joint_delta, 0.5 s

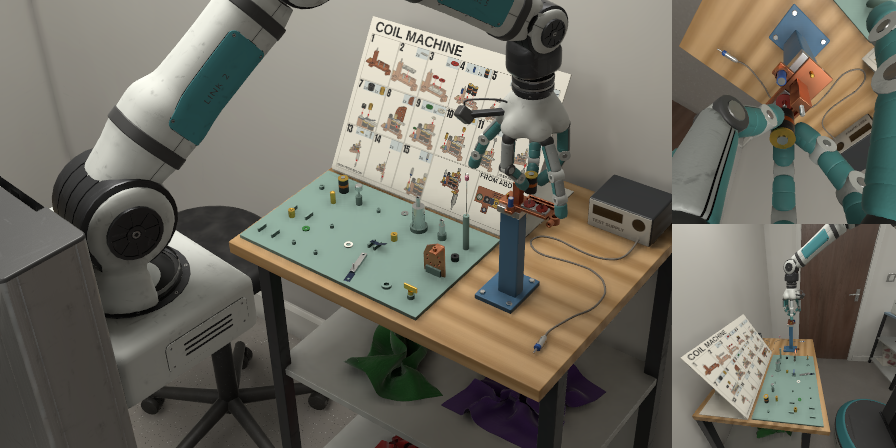R joints 13 42 82 -1 55 -5, 672 -141 236, 1 -1 -100, 99 -13 1, 12, tips 0 -14 146, 89 -29 145, 8 11 146, -9 12 146, -89 -29 145. Torso joints 789. Base. Camera -444 -944 1162, 54 60 -59, 71 -70 -6

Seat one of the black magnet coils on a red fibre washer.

R498507504497486512488t500524483i500500500m488482486r513481485l500500500 B500500500
